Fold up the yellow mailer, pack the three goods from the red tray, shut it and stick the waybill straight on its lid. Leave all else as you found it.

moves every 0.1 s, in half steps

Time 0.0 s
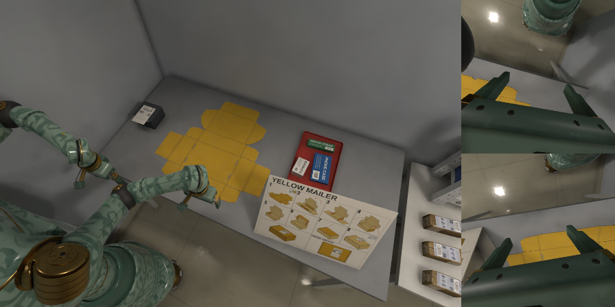C560 R465724325500600500407500536110e399697320 L373712345500600500407500536110e309649377

hold
R501498499
R508498491497498497500
R519498480491496495500
R532496467484494491500 L500498497
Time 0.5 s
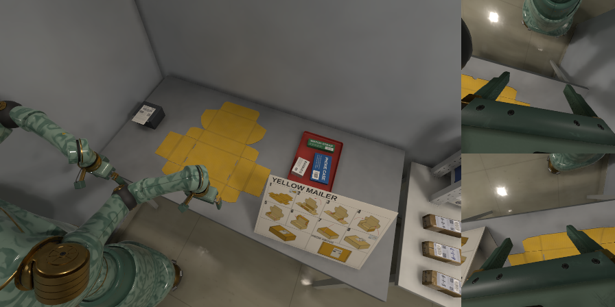C560 R467724324501600498407502536110e400698320 L373713345500600500407500536110e309649377

R543490455476490488500
R558484442468488484500
R569476430463486481500
R578464417454482479500
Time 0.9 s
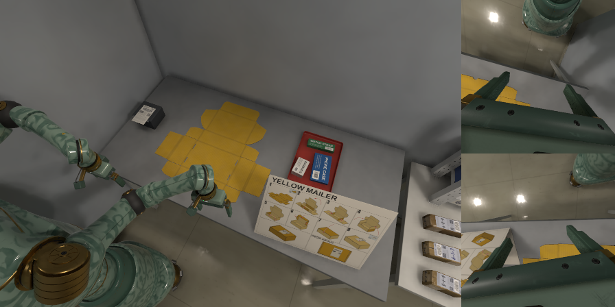C560 R479721312513596477405519525110e408701316 L373712345500600500407500536110e309649377

R588450407444480477500
R593432398436480478500
R595412397427480478500
R595388400417480477500
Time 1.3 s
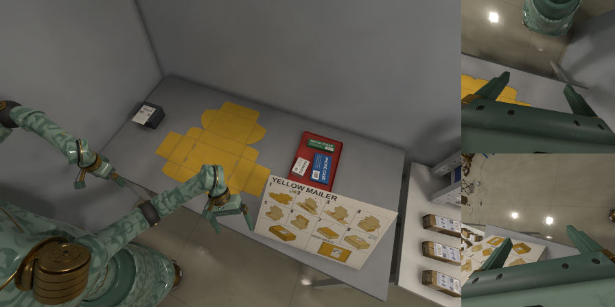C560 R498707291533573440408539497110e422706307 L373712345500600500407500536110e309649377

R591366410407482479500
R586342424398484480500
R576326448391486485500
R562314478384492486500e582494402
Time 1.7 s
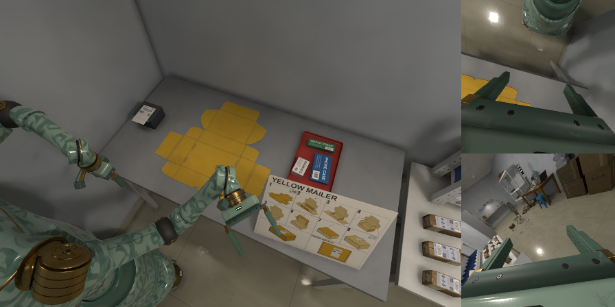C560 R516675275548513413415533458110e438708292 L373712345500600500407500536110e309649377

R548312513375498486500e583484392
R537318549367506487500e580472389
R521338580361518487500e573460390
R499362606355538481500e568446388
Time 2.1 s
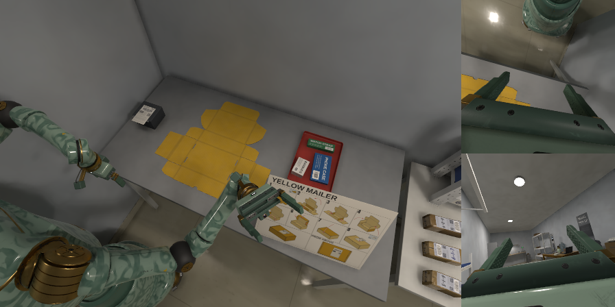C560 R524638284542434437414493450110e455702270 L373712345500600500407500536110e309649377

R468390621353562466500e562434388
R438426623366578447500e552428398
R421468610391580429500
R416502591416572420500
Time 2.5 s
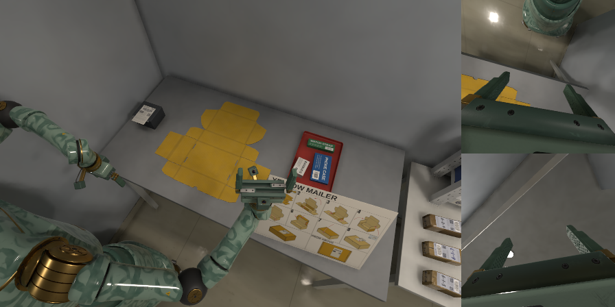C560 R514622308497401512400504509110e466688250 L373712345500600500407500536110e309649377

R420530579431562416500e520446450
R430552571440554413500e516450460
R445570561447546411500e515450467
R462584552449538411500e513448471
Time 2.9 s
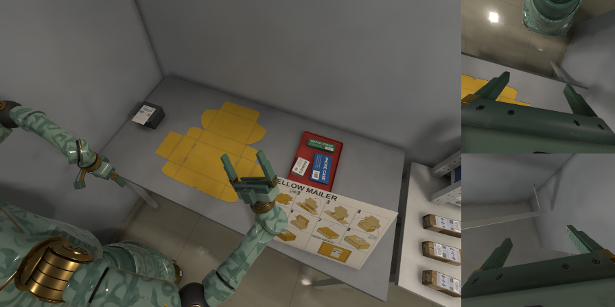C560 R500631324459433561433568530110e469678242 L373712345500600500407500536110e309649377

R477596542449532411500e512448476
R492602529451526412500e509450479
R507602513455518416500e509450484
R523598499457514421500e508450486
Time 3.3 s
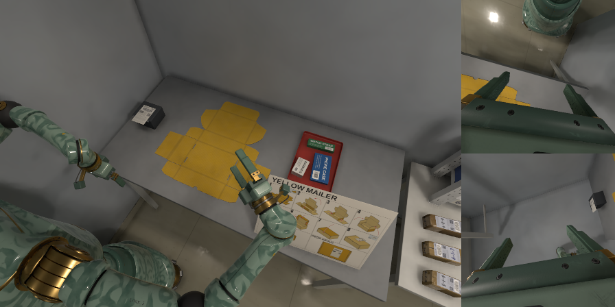C560 R498652331449489585493599508110e471668237 L373712345500600500407500536110e309649377

R534590491460510426500e507452490
R539578482460504432500e504458496
R543570475461502436500
R546560469464500442500
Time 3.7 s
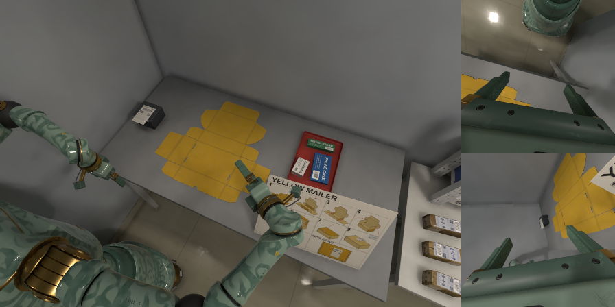C560 R505668328458533584537591483110e473659236 L373712345500600500407500536110e309649377

R544548468467498450500
R542536468472496457500
R539528471475496462500
R533520474478498471500
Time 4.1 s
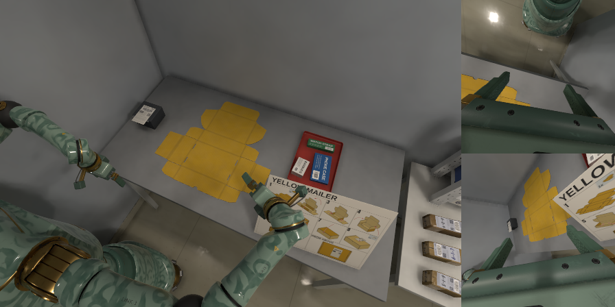C560 R515678321476565572568564465110e473652236 L373712345500600500407500536110e309649377

R528512479482498475500
R519508485488498483500
R511504488493498490500
R505502494496500496500
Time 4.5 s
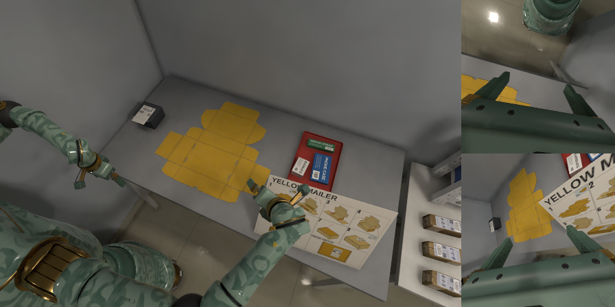C560 R520681318484574565577551461110e473650236 L373712345500600500407500536110e309649377

hold
hold
hold
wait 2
R497498500
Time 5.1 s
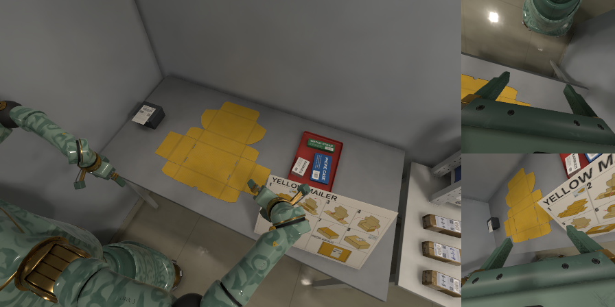C560 R520681318484575564577550460110e473650236 L373712345500600500407500536110e309649377

hold
R499498499
hold
hold
hold
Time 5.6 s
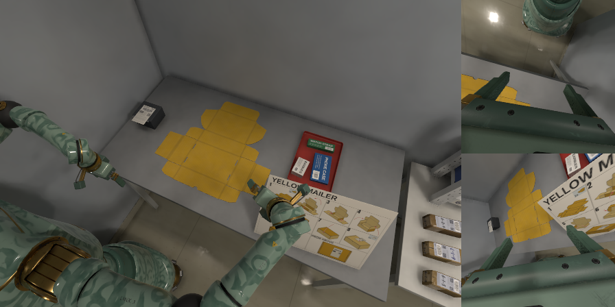C560 R520681318484575564577550460110e473650236 L373712345500600500407500536110e309649377

B501496500
B502491499
B503485499
B503480498
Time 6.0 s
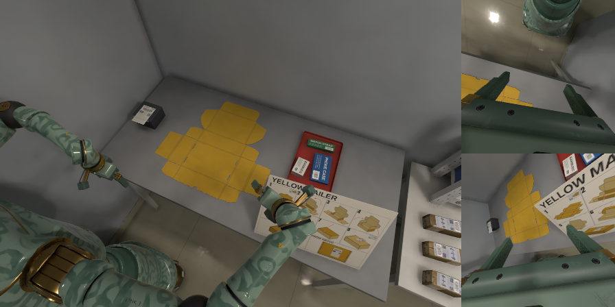C560 R524681317485575564577550460110e477650235 L377712344500600500407500536110e313649376

B504474498
B505469498
B507464498
B508460497
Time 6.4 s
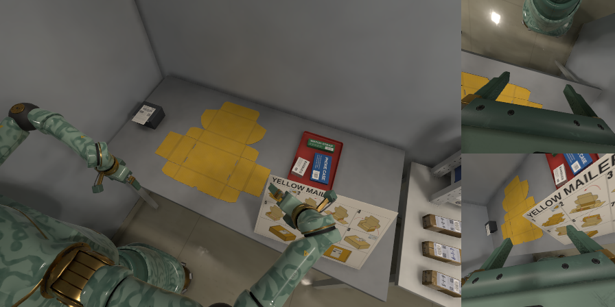C560 R536680313485575564577550459110e489650232 L389712341500600500407500537110e326649374

B508456497
B508452496
B509448496
B509446496
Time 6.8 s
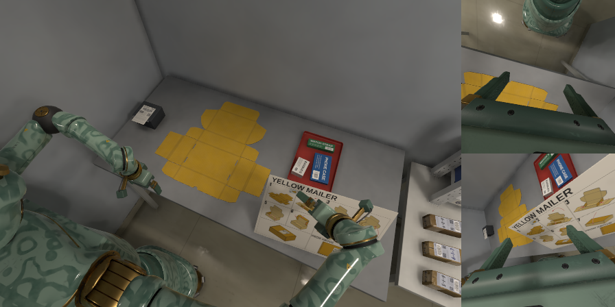C560 R559681306486575565576550459110e508650226 L413712336500600500408500538110e347649370

B510445496
B510443496
B510442496
B510440496
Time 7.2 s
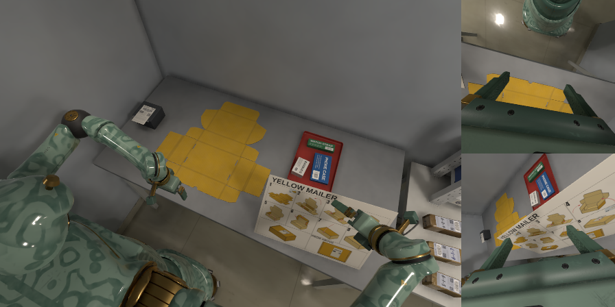C560 R584681298487575565576550458110e532650219 L438712330500600500408500539110e372649365

B510441495
B510442495
B510443496
B510445497
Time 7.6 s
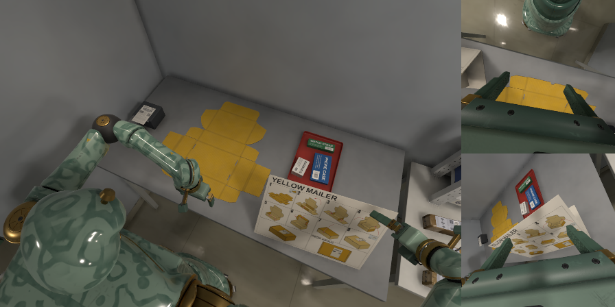C560 R609681290487575565575550457110e556650212 L463712324500600500409500540110e398649359

B510448496
B509450496
B508453496
B507457497
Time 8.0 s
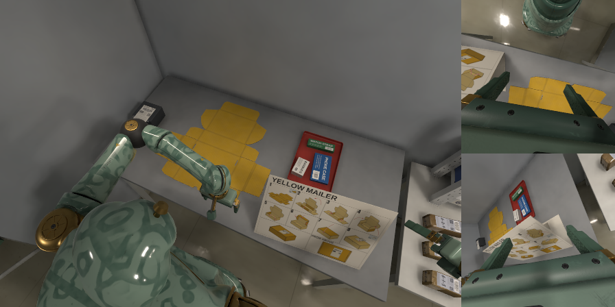C560 R630681283488575565574550456110e577650205 L485712318500600500409500541110e420649354

B507461497
B506466498
B506470498
B505476498
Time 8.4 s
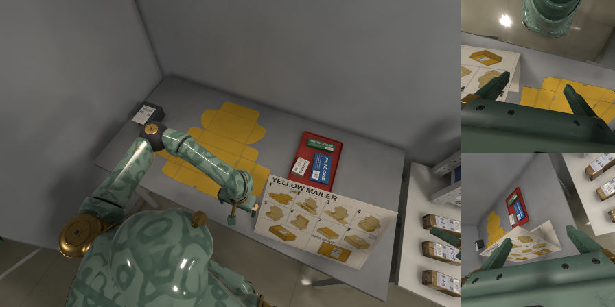C560 R643681279488575565574550455110e591650200 L498712315500600500409500542110e436649351

B503482498
B502487499
B501492500
hold
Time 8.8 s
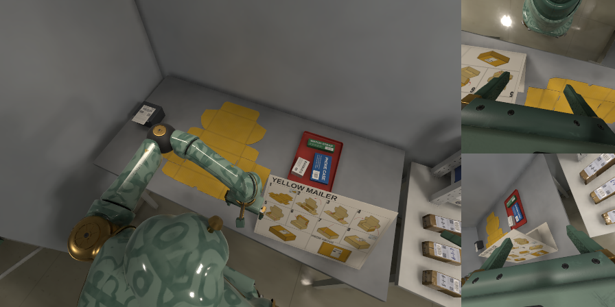C560 R649681276489575565574550455110e597650198 L504712313500600500409500542110e442649349

hold
hold
R465500526510486498460
R434504552517474496460
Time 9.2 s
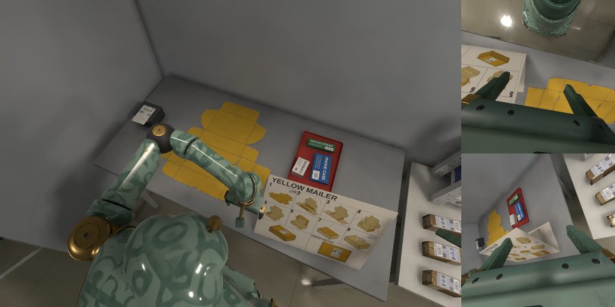C560 R644681280485572567577551462096e597651198 L504712313500600500409500542110e442649349

R418506562522468495460
R416502560522468495464
R417502559521466494500
R423502555518466494500e505494512
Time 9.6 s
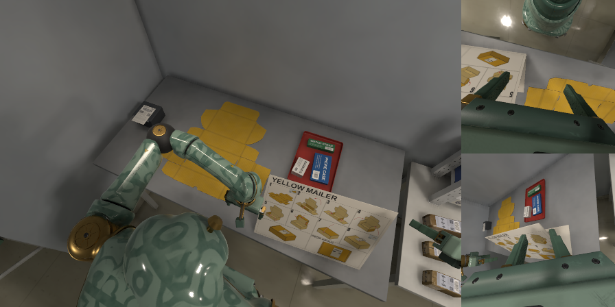C560 R627682293471563572585551489044e596658198 L504712313500600500409500542110e442649349

R436502543513468497500e508504522
R449500533507472498500e507524529
R454500530505472497500e508534538
R450500532503468497500
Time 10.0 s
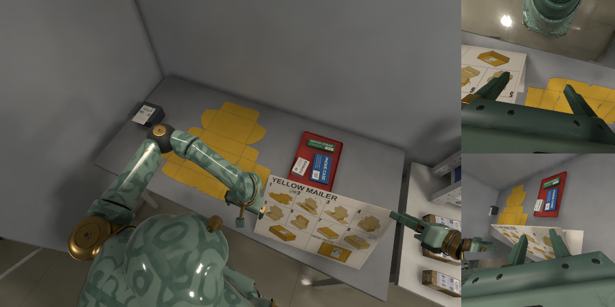C560 R616683300458561567587549510044e598661203 L504712313500600500409500542110e442649349

R446500533500464497500
R445500532497462495500
R450500529497462495500
R453498526494460495500
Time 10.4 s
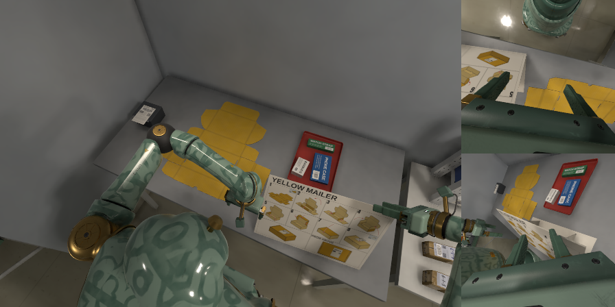C560 R605683306443564552582547532044e599667216 L504712313500600500409500542110e442649349

R455498523494462495500
R455498523494462495500
R457498521494462495500
R458498522491462495500
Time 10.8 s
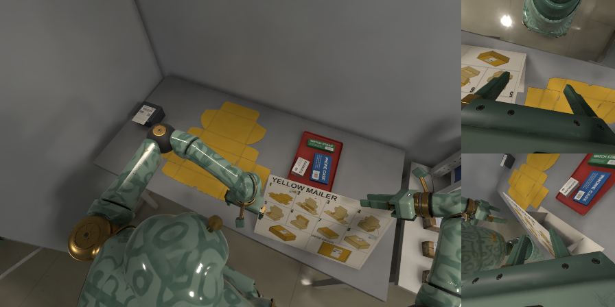C560 R597683311435568534574546550044e600666231 L504712313500600500409500542110e442649349

R458498522491462495500
R458498522494462495500
R459498521494464495500
R459498521494462495500
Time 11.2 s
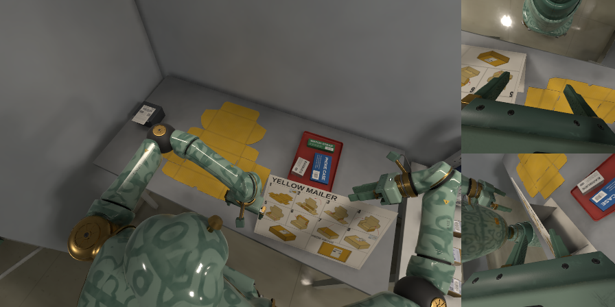C560 R587683316431572508557547568044e598661245 L504712313500600500409500542110e442649349

R462498521494462495500
R462498521492462494500
R462500521492464494500
R465506520494466495500
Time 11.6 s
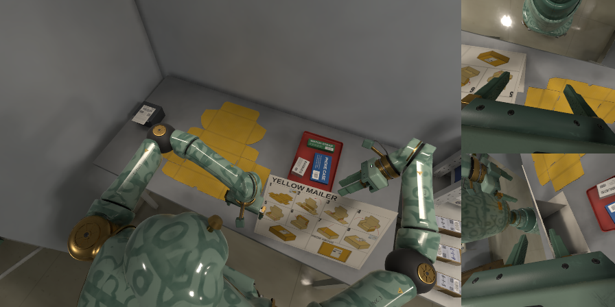C560 R579683321434574486539549578044e594653259 L504712313500600500409500542110e442649349

R469516518495468496500
R480534509497480497500
R490550500498490499500
R495554488
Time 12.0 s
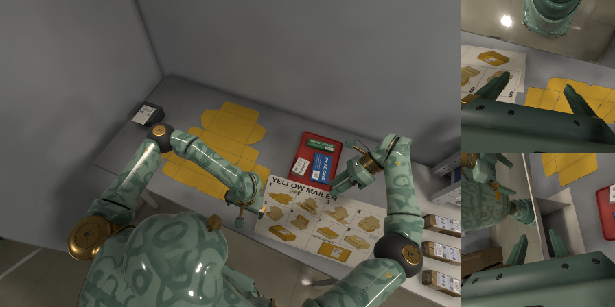C560 R576691322438575475529550581044e590653266 L504712313500600500409500542110e442649349

R493548481
R491544477
R492540478
R496524486
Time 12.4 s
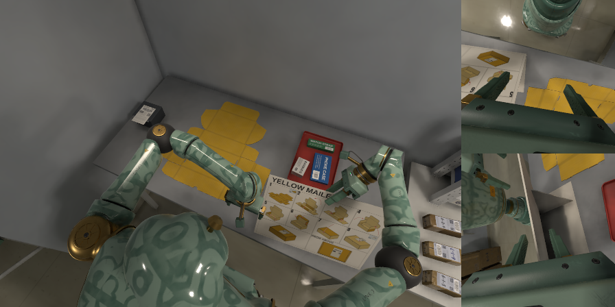C560 R574700318438575476529550581044e592660261 L504712313500600500409500542110e442649349

hold
hold
R498498499500500500460
R498500499500500500460
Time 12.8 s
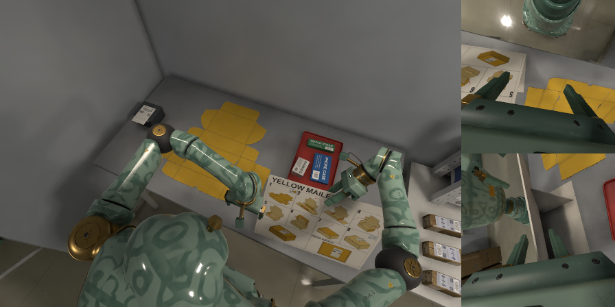C560 R574701318438575476529550582027e592661260 L504712313500600500409500542110e442649349

R500500500500500500460
R500498500500500500489
hold
hold
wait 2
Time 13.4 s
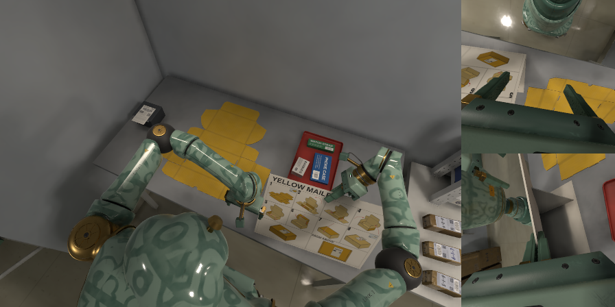C560 R574701318438575476529550582003e592661260 L504712313500600500409500542110e442649349

R500480500
R501460498
R507450498501506498500
R515454494500514500500
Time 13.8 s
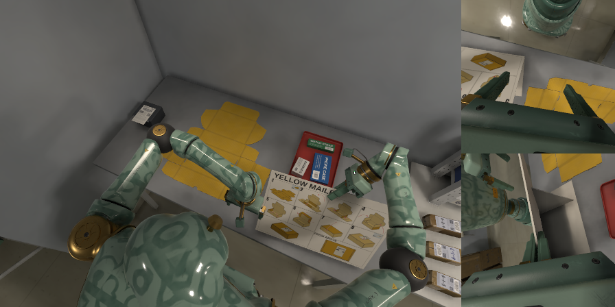C560 R575693318438576478532549581003e593658260 L504712313500600500409500542110e442649349

R530470491500524500500
R540486489500532500500
R544494487499536502500
R547496487499536502500
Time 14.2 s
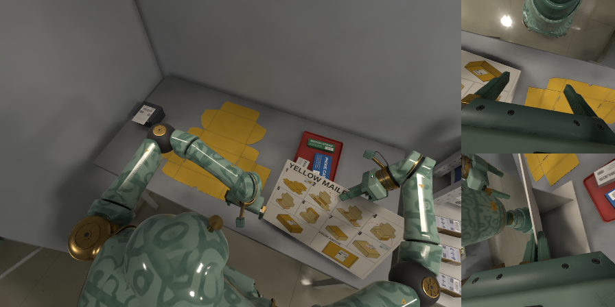C560 R584691316434575494550550571003e596658252 L504712313500600500409500542110e442649349

R547498487498536499500
R547498487498536499500
R550498487499538502500
R551498485499538502500
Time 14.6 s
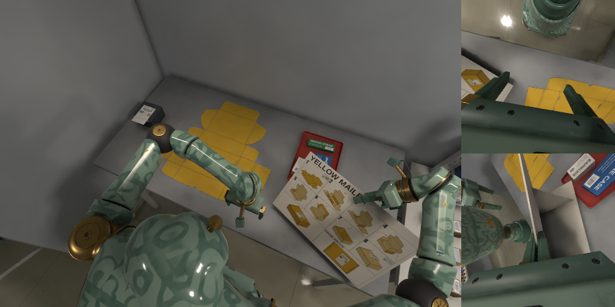C560 R595691313435575512568550554003e599660244 L504712313500600500409500542110e442649349

R550498487499538502500
R550498487498536499500
R550496487498536499500
R551496485500536500500
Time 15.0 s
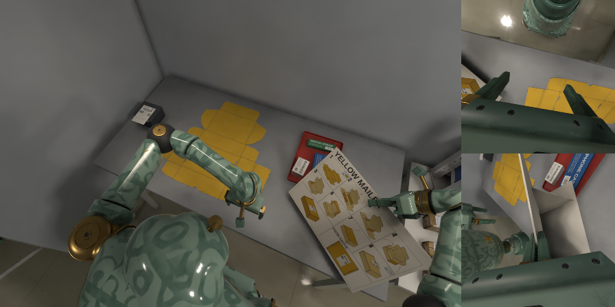C560 R606690311441576529580549534003e600662236 L504712313500600500409500542110e442649349

R551498485499538502500
R551498485499538502500
R551498485500538500500
R551498485500536500500
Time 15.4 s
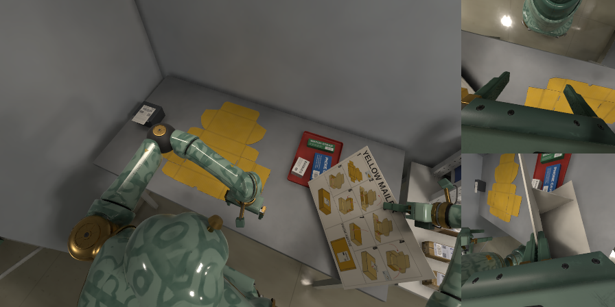C560 R616691309450575544586550513003e600663228 L504712313500600500409500542110e442649349

R552498484497536500500
R554498485497536500500
R554498485500538500500e496506471
R552496484500538500500
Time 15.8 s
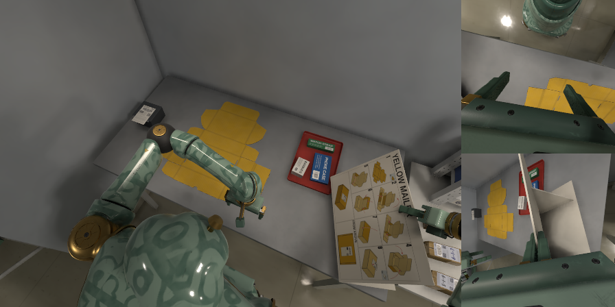C560 R629691305466575557586549485003e600663222 L504712313500600500409500542110e442649349

R552498484500536500500
R552502484500536500500
R543512486500530500500
R529522487500520500500
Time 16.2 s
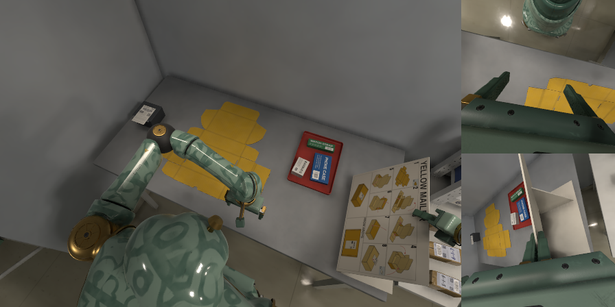C560 R640693303481575563580549465003e600663217 L504712313500600500409500542110e442649349

R514532493499510502500
R503534497
R498532499
R498524499
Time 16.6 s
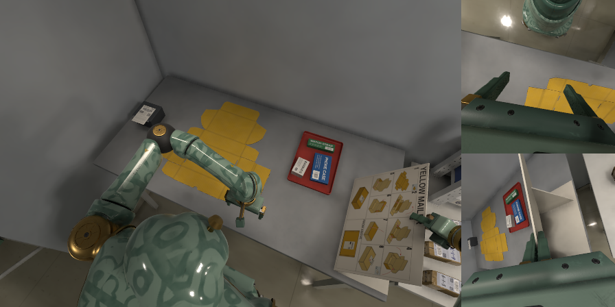C560 R641700302483575563578549463003e600665216 L504712313500600500409500542110e442649349

R497512497
hold
hold
hold
R497502500498500499540
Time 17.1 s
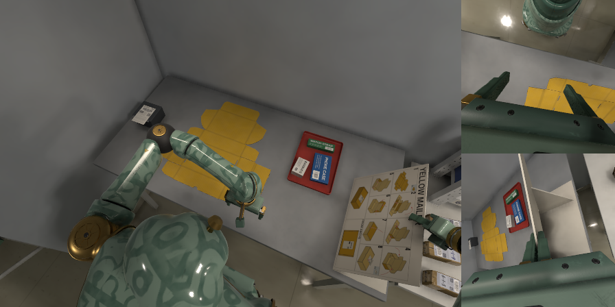C560 R641700302483575564578550463003e599666216 L504712313500600500409500542110e442649349

R497502500498500499540
R498502499500500500530
hold
R505486497
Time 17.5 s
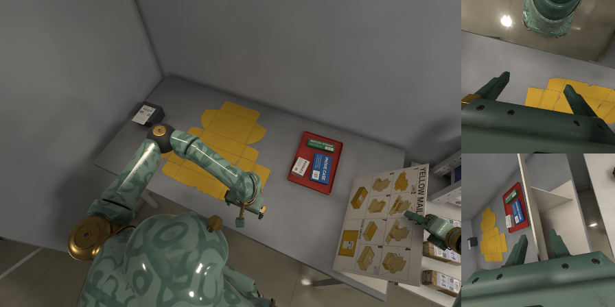C560 R641701302483575564578550463044e599666216 L504712313500600500409500542110e442649349

R516462493
R522444489497500500500
R520436491
R508440496497502500500
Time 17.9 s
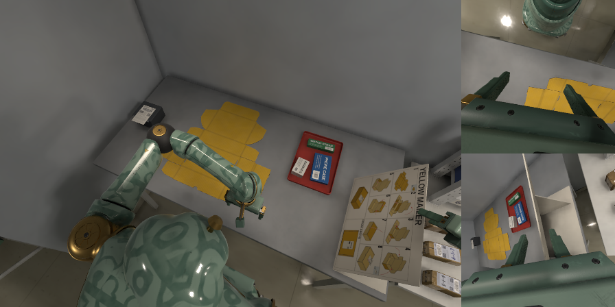C560 R645689300483575563578550462044e600662219 L504712313500600500409500542110e442649349

R492452504496504502500
R467470514490510502500
R443488525483518504500
R425502534476524506536
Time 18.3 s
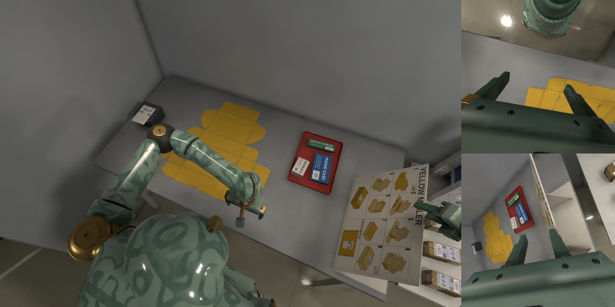C560 R636685304486581557573547450044e601660218 L504712313500600500409500542110e442649349

R417508538474526507500
R416510539472528508500
R413508539472528508500
R411508538472528508500
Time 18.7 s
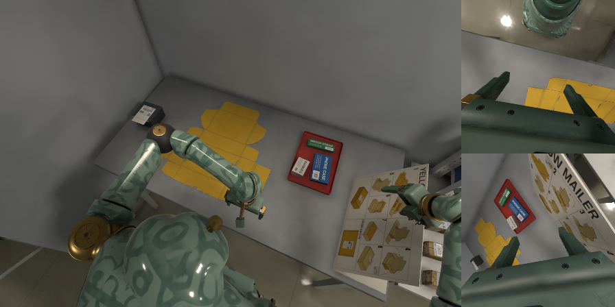C560 R619687312492590542558539428080e601661223 L504712313500600500409500542110e442649349

R411508538475528508500
R414508538475526508500
R414508538472526508500
R412506537472526508500
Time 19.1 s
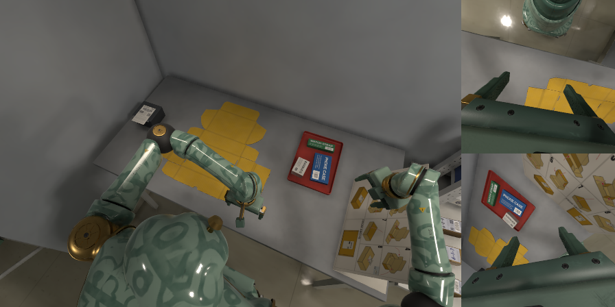C560 R600689320493597525540526412080e600662237 L504712313500600500409500542110e442649349

R412506537474526507500
R430504528479522506500
R466502513
hold
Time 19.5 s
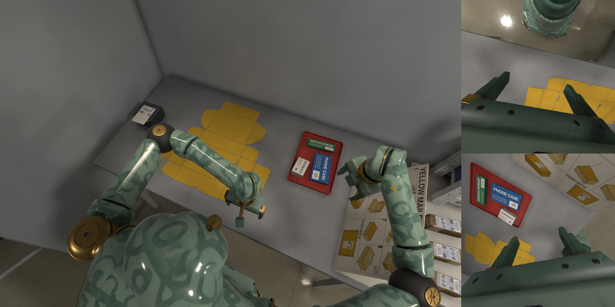C560 R589690325492599514528516405080e597660249 L504712313500600500409500542110e442649349

hold
hold
hold
hold
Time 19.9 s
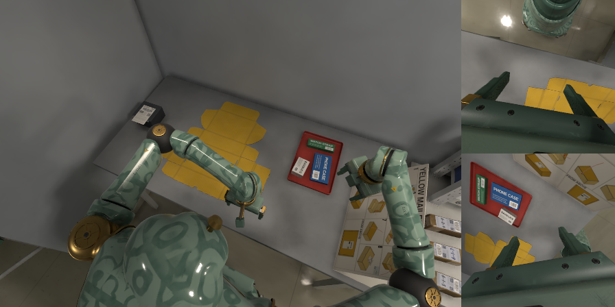C560 R589690325492599515528516405080e597661249 L504712313500600500409500542110e442649349

R498498499 B497504500
B491513500
B485523500
B480531499
